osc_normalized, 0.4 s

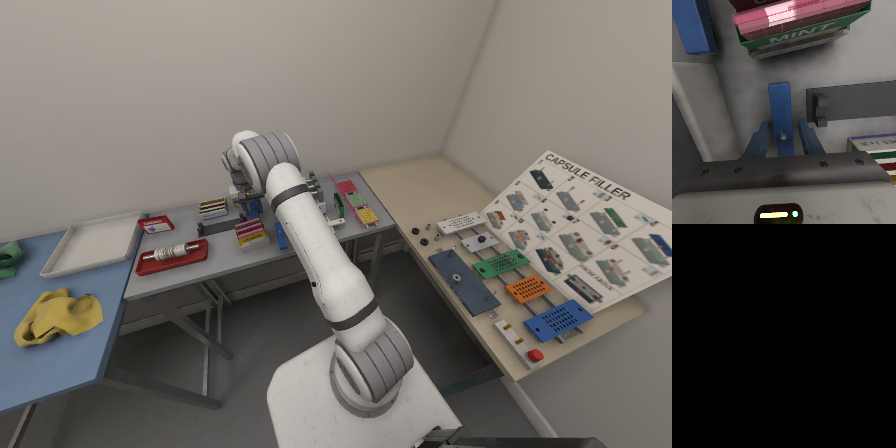R 718 89 27, 1 0 -100, 16 99 0, 41. Camera -6 112 634, 61 -33 -72, -47 -88 0

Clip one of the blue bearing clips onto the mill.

[0.000, 0.000, 0.000, 0.000, 0.000, 0.000, 0.99]
